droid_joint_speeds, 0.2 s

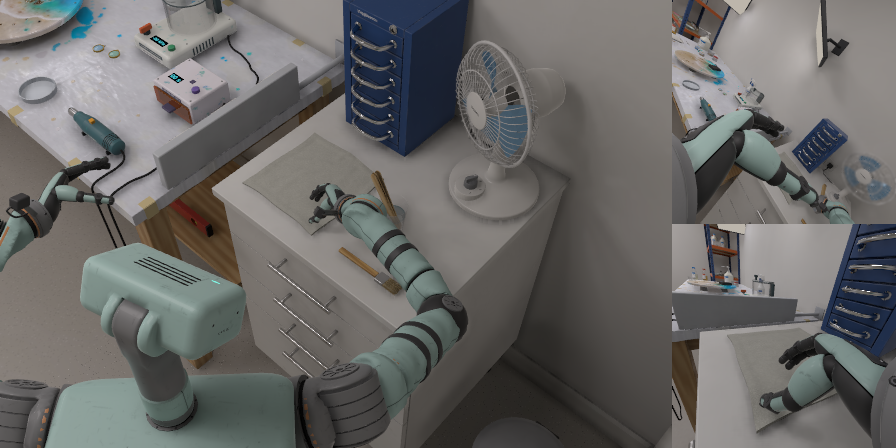R joints 52 47 -43 77 72 -37 58, 660 -178 939, 18 61 -77, 98 -11 15, 47, tips 13 10 105, 18 69 106, 4 70 105. L joints 42 88 -8 136 -127 42 -58, 437 157 1283, 27 -95 -14, -96 -28 6, 81, tips 13 10 103, 18 -89 104, 3 -89 105. Torso joints 270. Camera -410 -234 2151, 64 0 -76, -3 -100 -3

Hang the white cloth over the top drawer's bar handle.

[-0.03, -0.08, -0.02, -0.12, -0.02, 0.10, -0.12, 0.43, 0.000, -0.007, -0.001, 0.000, -0.003, 0.000, 0.000, -0.013, 0.000, 0.00, 0.00, 0.00, 0.00, 0.00, 0.00, 0.00, 0.00, 0.000, 0.000, 0.000, 0.000, 0.000, 0.000, 0.000, 0.000, 0.000, 0.000]
